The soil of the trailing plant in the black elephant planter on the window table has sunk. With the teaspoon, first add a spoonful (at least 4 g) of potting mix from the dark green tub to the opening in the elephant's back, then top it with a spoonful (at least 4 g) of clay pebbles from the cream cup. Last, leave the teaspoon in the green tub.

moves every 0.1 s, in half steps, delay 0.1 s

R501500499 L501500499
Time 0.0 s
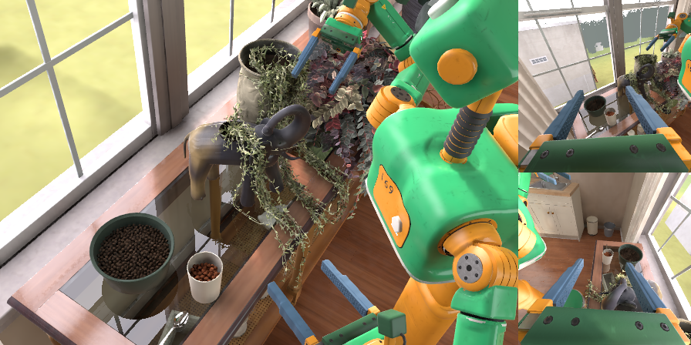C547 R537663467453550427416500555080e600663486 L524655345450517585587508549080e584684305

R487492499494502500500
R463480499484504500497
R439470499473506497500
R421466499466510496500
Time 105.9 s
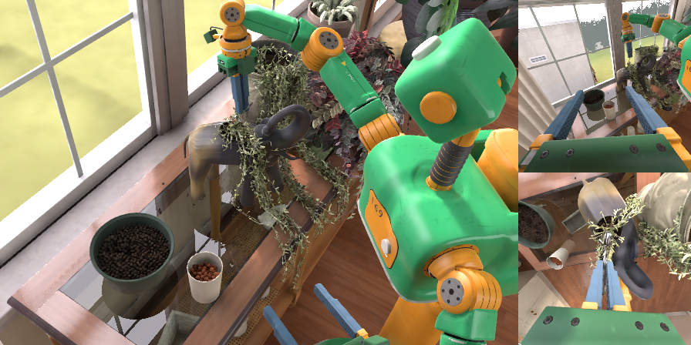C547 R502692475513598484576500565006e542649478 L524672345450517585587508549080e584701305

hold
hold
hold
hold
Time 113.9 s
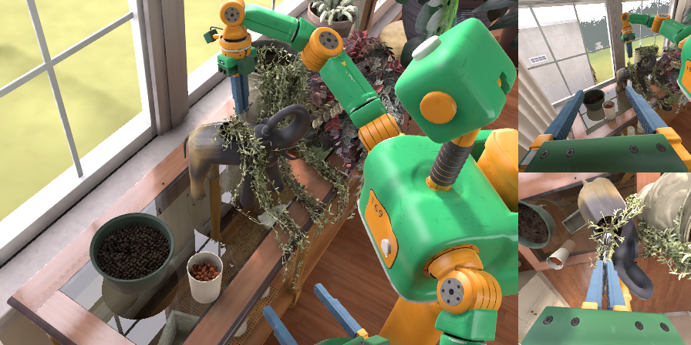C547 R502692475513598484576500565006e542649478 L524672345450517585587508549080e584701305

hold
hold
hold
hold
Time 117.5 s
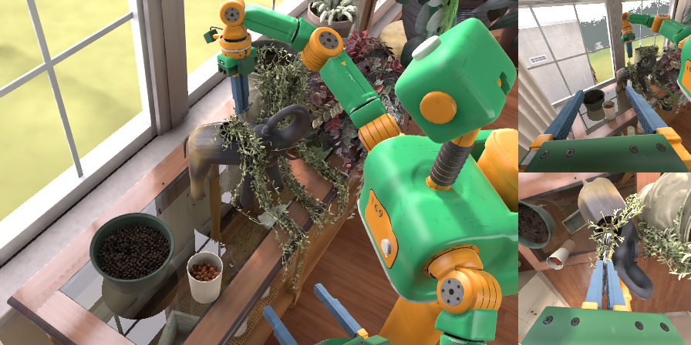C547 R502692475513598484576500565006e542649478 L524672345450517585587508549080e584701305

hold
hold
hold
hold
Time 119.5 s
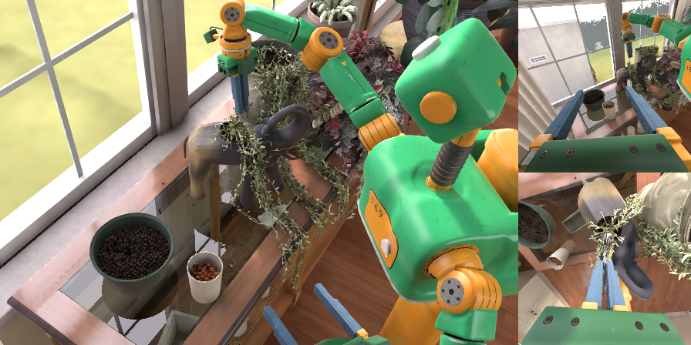C547 R502692475513598484576500565006e542649478 L524672345450517585587508549080e584701305

hold
hold
hold
hold
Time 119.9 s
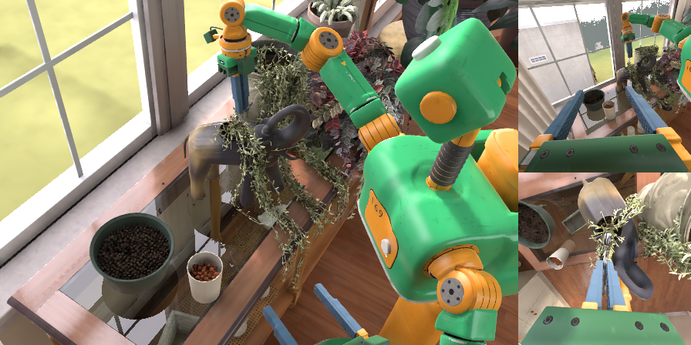C547 R502692475513598484576500565006e542649478 L524672345450517585587508549080e584701305

hold
hold
hold
hold
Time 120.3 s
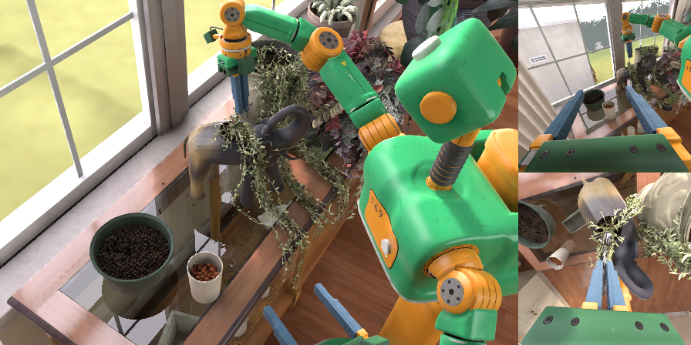C547 R502692475513598484576500565006e542649478 L524672345450517585587508549080e584701305

hold
hold
hold
hold
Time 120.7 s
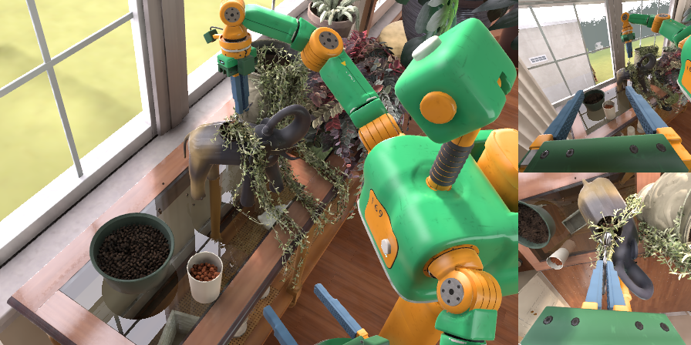C547 R502692475513598484576500565006e542649478 L524672345450517585587508549080e584701305

hold
hold
hold
hold
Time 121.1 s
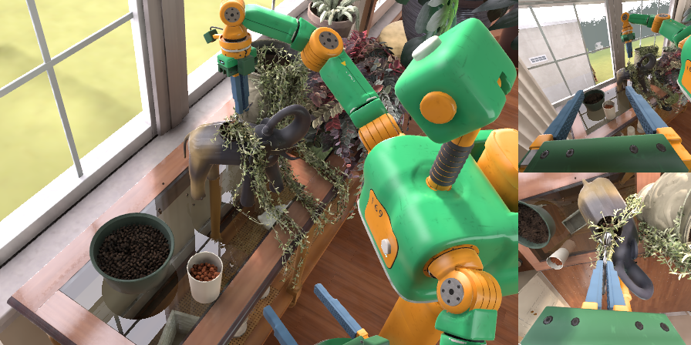C547 R502692475513598484576500565006e542649478 L524672345450517585587508549080e584701305

hold
hold
hold
hold
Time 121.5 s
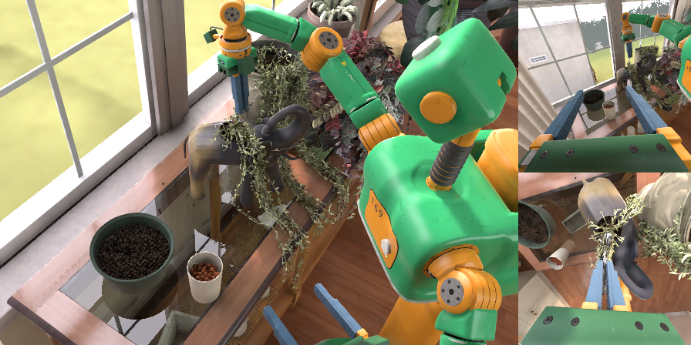C547 R502692475513598484576500565006e542649478 L524672345450517585587508549080e584701305

hold
hold
hold
hold
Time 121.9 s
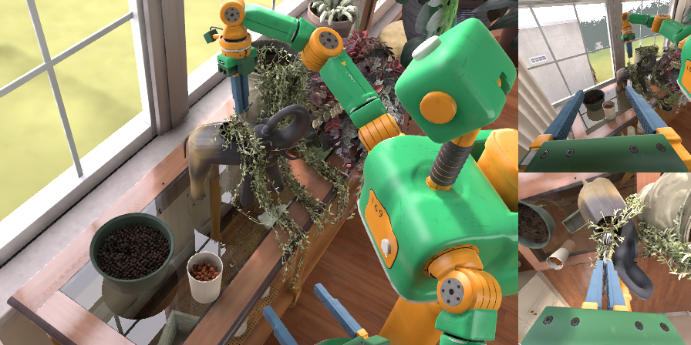C547 R502692475513598484576500565006e542649478 L524672345450517585587508549080e584701305

hold
hold
hold
hold
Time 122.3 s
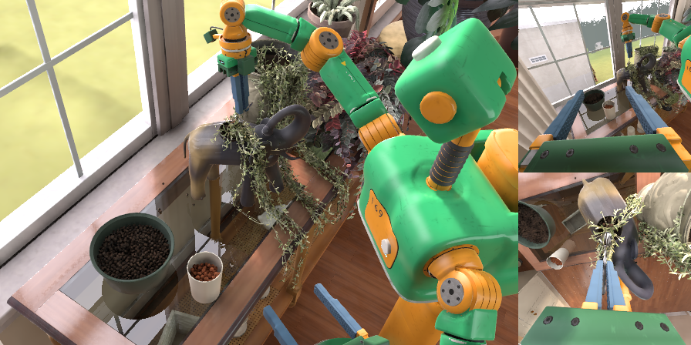C547 R502692475513598484576500565006e542649478 L524672345450517585587508549080e584701305

hold
hold
hold
hold
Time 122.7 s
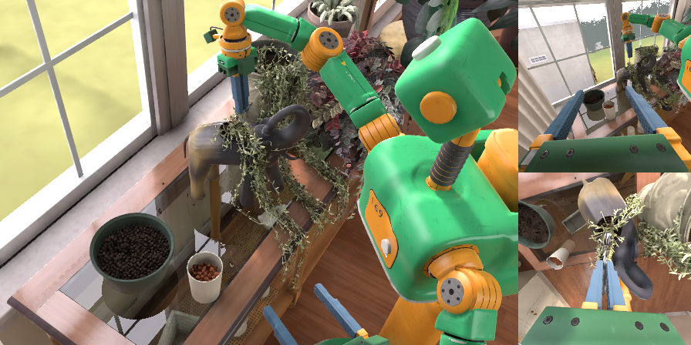C547 R502692475513598484576500565006e542649478 L524672345450517585587508549080e584701305

hold
hold
hold
hold
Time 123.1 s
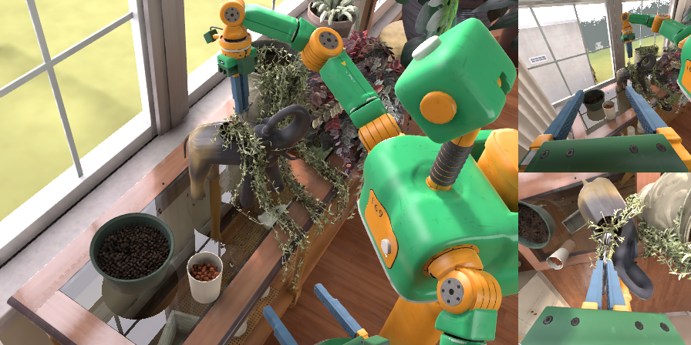C547 R502692475513598484576500565006e542649478 L524672345450517585587508549080e584701305

hold
hold
hold
hold
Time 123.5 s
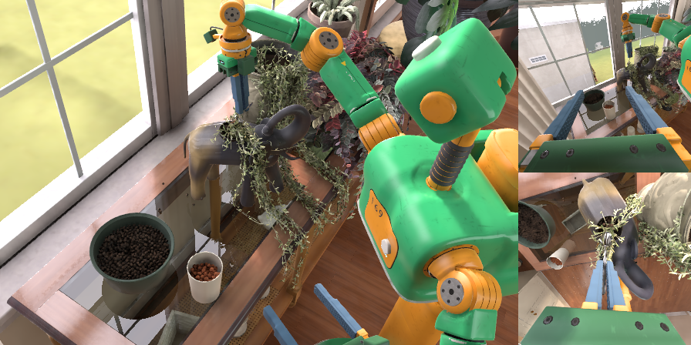C547 R502692475513598484576500565006e542649478 L524672345450517585587508549080e584701305

hold
hold
hold
hold
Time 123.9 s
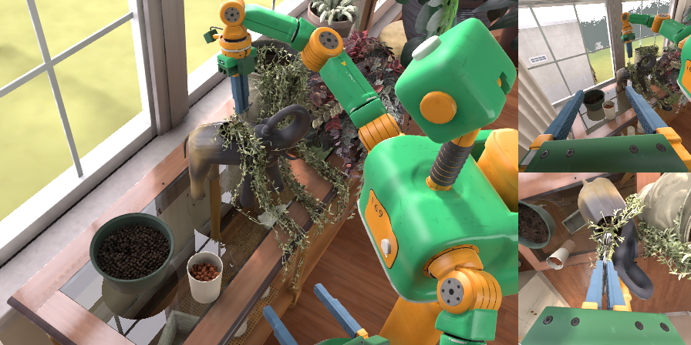C547 R502692475513598484576500565006e542649478 L524672345450517585587508549080e584701305

hold
hold
hold
hold
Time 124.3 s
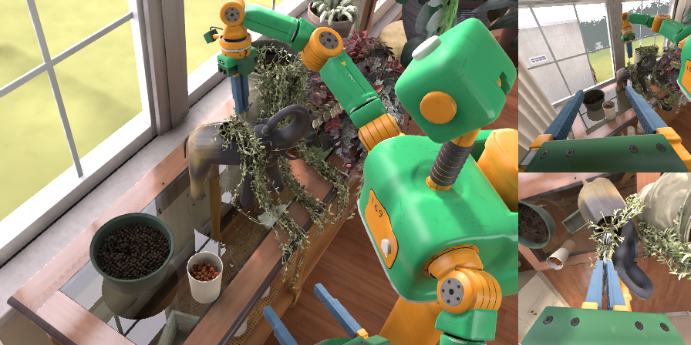C547 R502692475513598484576500565006e542649478 L524672345450517585587508549080e584701305

hold
hold
hold
hold
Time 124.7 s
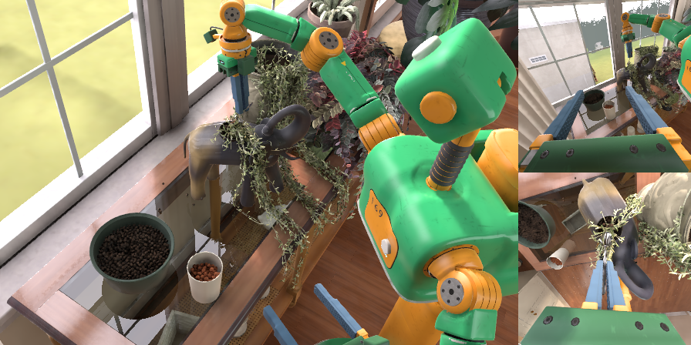C547 R502692475513598484576500565006e542649478 L524672345450517585587508549080e584701305

hold
hold
hold
hold
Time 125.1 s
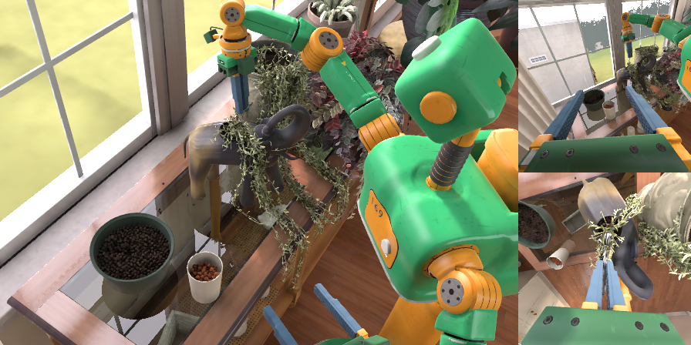C547 R502692475513598484576500565006e542649478 L524672345450517585587508549080e584701305

hold
hold
hold
hold
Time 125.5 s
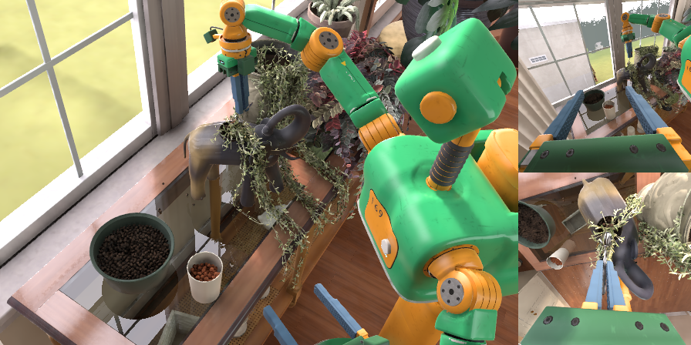C547 R502692475513598484576500565006e542649478 L524672345450517585587508549080e584701305

hold
hold
hold
hold
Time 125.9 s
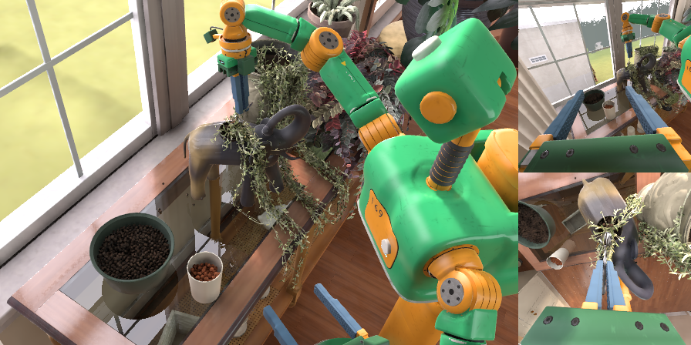C547 R502692475513598484576500565006e542649478 L524672345450517585587508549080e584701305

hold
hold
hold
hold
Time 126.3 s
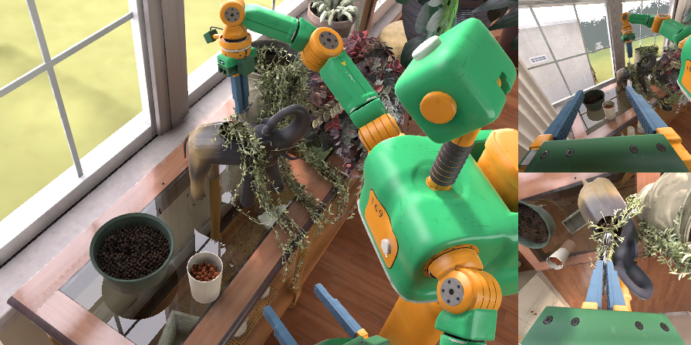C547 R502692475513598484576500565006e542649478 L524672345450517585587508549080e584701305

hold
hold
hold
hold
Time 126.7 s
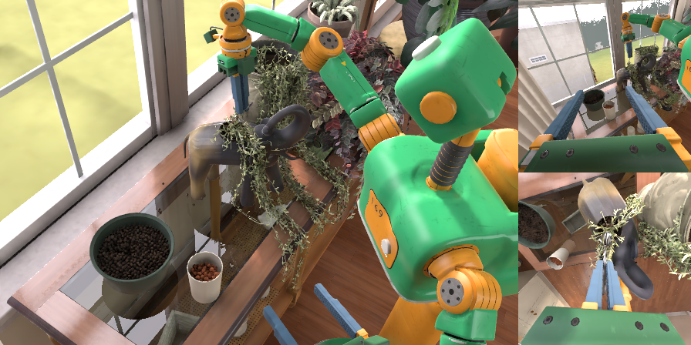C547 R502692475513598484576500565006e542649478 L524672345450517585587508549080e584701305

hold
hold
hold
hold
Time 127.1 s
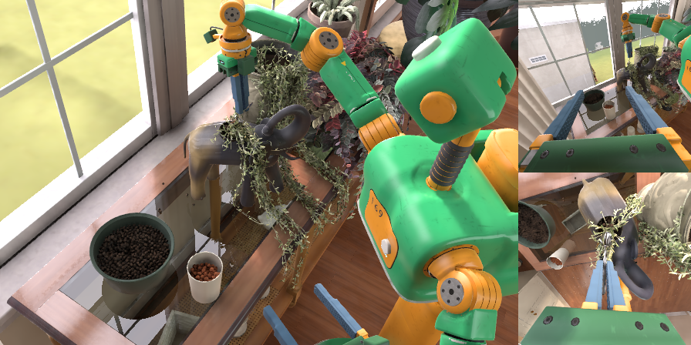C547 R502692475513598484576500565006e542649478 L524672345450517585587508549080e584701305

hold
hold
hold
hold
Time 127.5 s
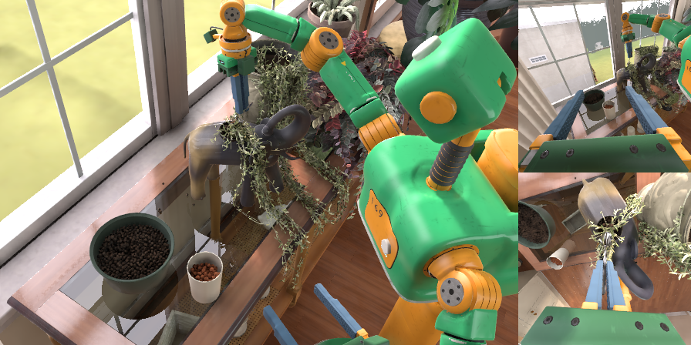C547 R502692475513598484576500565006e542649478 L524672345450517585587508549080e584701305

hold
hold
hold
hold
hold
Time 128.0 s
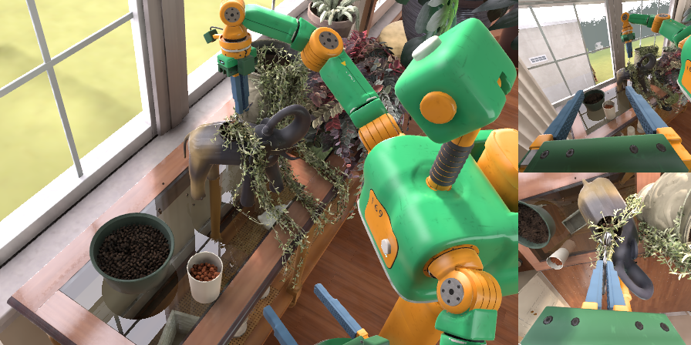C547 R502692475513598484576500565006e542649478 L524672345450517585587508549080e584701305

hold
hold
hold
hold
hold
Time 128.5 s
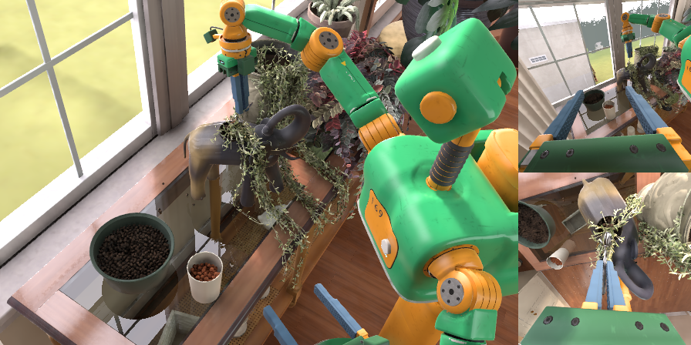C547 R502692475513598484576500565006e542649478 L524672345450517585587508549080e584701305

hold
hold
hold
hold
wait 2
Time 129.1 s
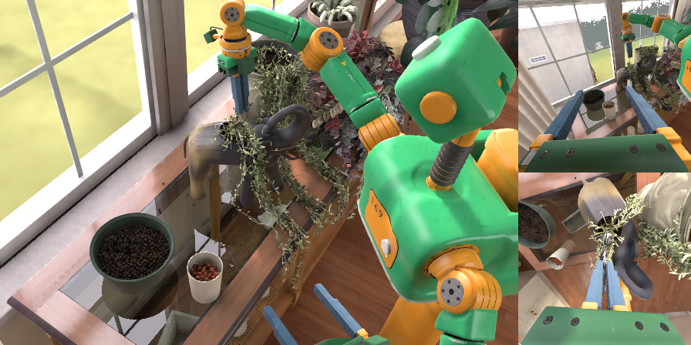C547 R502692475513598484576500565006e542649478 L524672345450517585587508549080e584701305

hold
hold
hold
hold
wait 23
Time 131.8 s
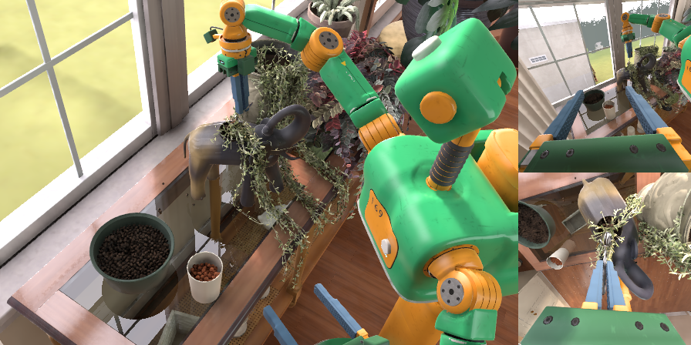C547 R502692475513598484576500565006e542649478 L524672345450517585587508549080e584701305

hold
hold
hold
hold
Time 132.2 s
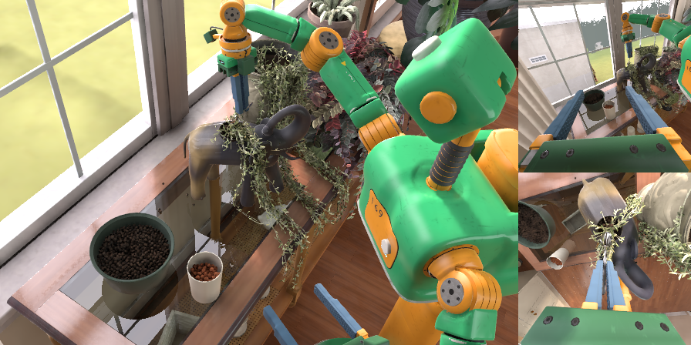C547 R502692475513598484576500565006e542649478 L524672345450517585587508549080e584701305

hold
hold
hold
hold
hold
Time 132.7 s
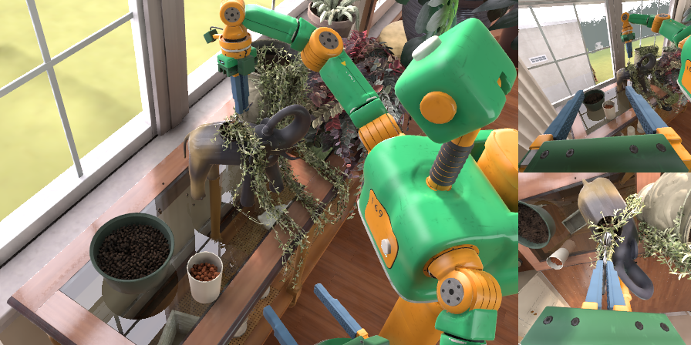C547 R502692475513598484576500565006e542649478 L524672345450517585587508549080e584701305

hold
hold
hold
hold
hold
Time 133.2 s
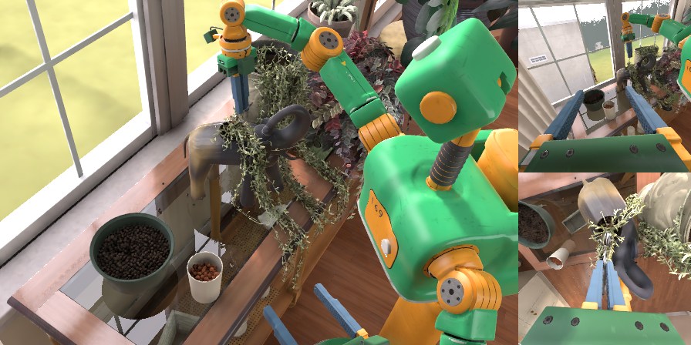C547 R502692475513598484576500565006e542649478 L524672345450517585587508549080e584701305

hold
hold
hold
hold
hold
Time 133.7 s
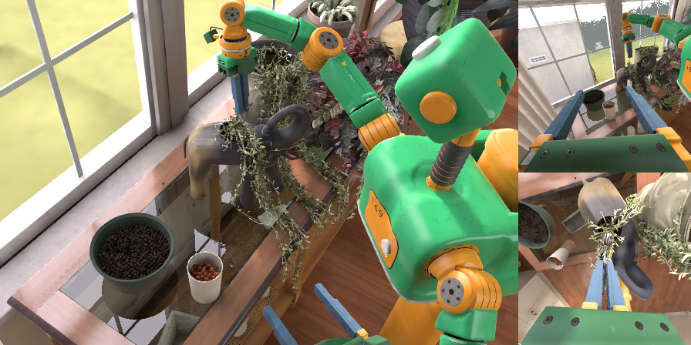C547 R502692475513598484576500565006e542649478 L524672345450517585587508549080e584701305

hold
hold
hold
hold
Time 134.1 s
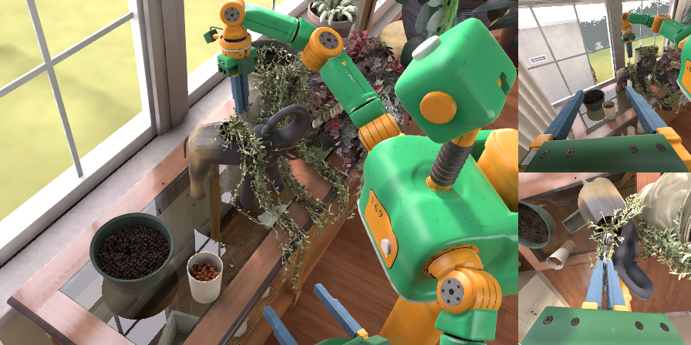C547 R502692475513598484576500565006e542649478 L524672345450517585587508549080e584701305

hold
hold
hold
hold
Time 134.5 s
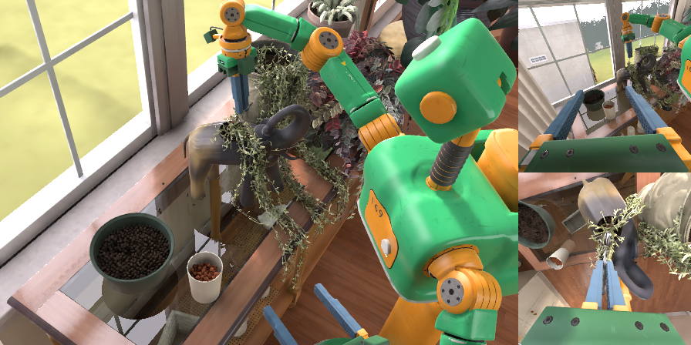C547 R502692475513598484576500565006e542649478 L524672345450517585587508549080e584701305

hold
hold
hold
hold
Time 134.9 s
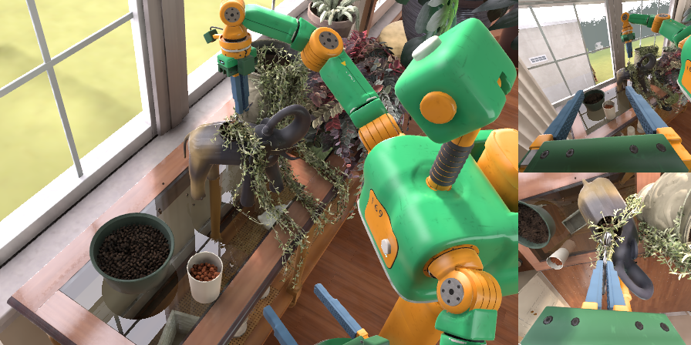C547 R502692475513598484576500565006e542649478 L524672345450517585587508549080e584701305

hold
hold
hold
hold
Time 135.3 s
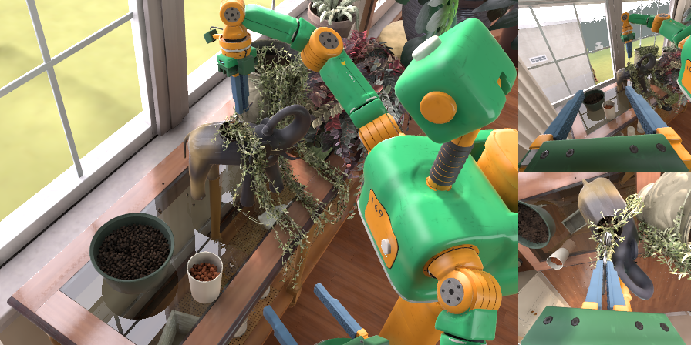C547 R502692475513598484576500565006e542649478 L524672345450517585587508549080e584701305

hold
hold
hold
hold
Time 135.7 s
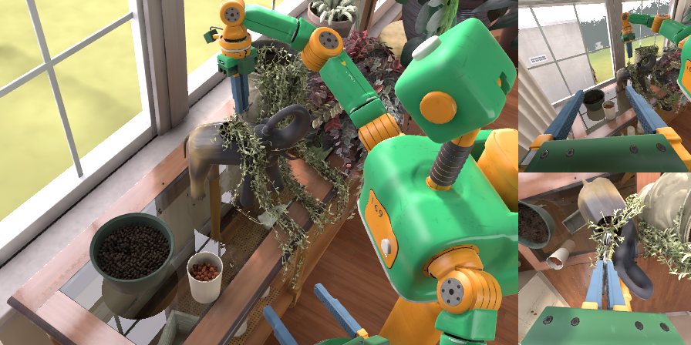C547 R502692475513598484576500565006e542649478 L524672345450517585587508549080e584701305

hold
hold
hold
hold
